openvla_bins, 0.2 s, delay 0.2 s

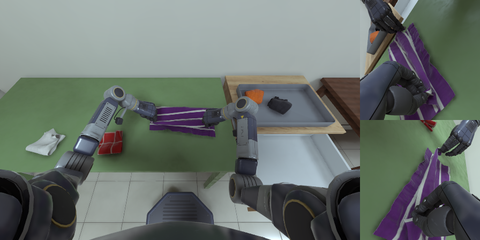R 152 28 743, 2 37 93, -99 -9 6, 0, tips 16 46 123, 22 52 126, 6 49 126, -13 47 121, -28 49 109. L -157 -5 765, 3 37 93, -99 -8 6, 0, tips 18 -49 122, 21 -62 125, 7 -45 124, -13 -49 122, -28 -50 109. Base. Head 0 56. Camera 1491, 0 -56 -83

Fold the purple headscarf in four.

128 128 128 128 128 128 0 128 128 128 128 128 128 128 128 128 128 128 128 128 128 128 128 128 128 128 128 127 1 128 128 128 128 128 128 128 128 128 128 128 128 128 128 128 128 128 128 128 128
